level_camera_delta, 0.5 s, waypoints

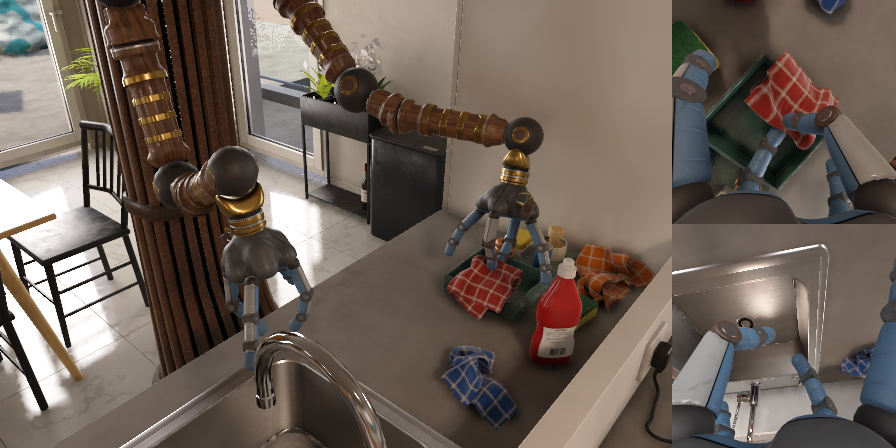R -120 637 802, 20 97 -17, 97 -22 -11, 39, tips 0 -30 179, 146 0 157, 0 29 179, -146 0 158. L 334 695 1071, -20 92 -34, -64 -38 -67, 0, tips 0 11 175, 116 0 177, 0 -8 173, -115 0 177. Base. Camera 1686, -1 48 88, 100 3 0

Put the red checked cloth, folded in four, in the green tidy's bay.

R500500500500500500499t500500500i499500500m500499500r499500500 L506501506501500499500t500488492i500500500m500516489r500500500 B500500500
